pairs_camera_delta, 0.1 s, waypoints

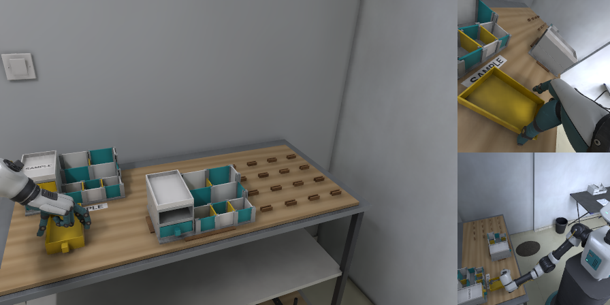R -459 209 955, -3 90 44, 92 -15 35, 96, tips 16 -12 123, 24 102 125, 6 106 125, -10 40 66, -21 39 59. Base. Camera 692, 3 -89 -44

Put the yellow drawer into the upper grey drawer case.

position x=-3 y=+14 z=+7 rotation rx=+0.1 ry=-0.6 rz=+0.2 grip=-16 thumb thumb_x=-1 thumb_y=+8 thumb_z=+2 index index_x=+0 index_y=-3 index_z=+0 middle middle_x=+0 middle_y=-5 middle_z=+0 ring ring_x=+0 ring_y=+0 ring_z=+0 little little_x=+0 little_y=+0 little_z=+0 | base forward=+0 left=+0 turn_left=+0.1
